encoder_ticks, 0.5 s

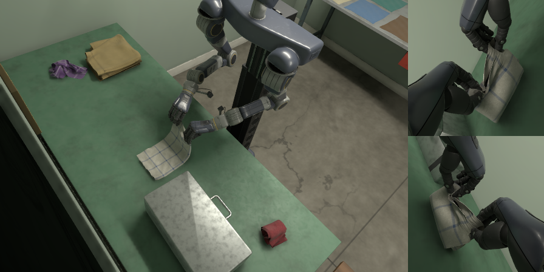R joints 6 -27 -25 123 6 -35 -37, 384 -40 923, 50 4 -86, 67 61 42, 0, tips 14 49 121, 20 58 126, 4 53 123, -13 50 122, -28 53 109. L joints 14 -28 -22 122 23 -38 -56, 395 70 913, 50 -4 -86, -67 61 -42, 0, tips 17 -47 121, 20 -58 126, 4 -55 125, -13 -50 122, -28 -53 109. Torso joints 636. Base. Camera 936 664 2041, -43 -40 -80, -77 63 10
2113,1737,1764,3446,2120,1649,1624,0,14,49,121,20,58,126,4,53,123,-13,50,122,-28,53,109,2208,1731,1801,3435,2315,1613,1413,0,17,-47,121,20,-58,126,4,-55,125,-13,-50,122,-28,-53,109,636,0,0,2048

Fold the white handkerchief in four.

2060,1627,1808,3429,2172,1795,1540,0,19,67,111,20,39,118,4,49,121,-13,50,122,-28,54,109,2129,1632,1867,3421,2422,1738,1292,0,18,-64,112,20,-41,119,5,-48,122,-13,-50,122,-27,-53,109,636,0,0,2048
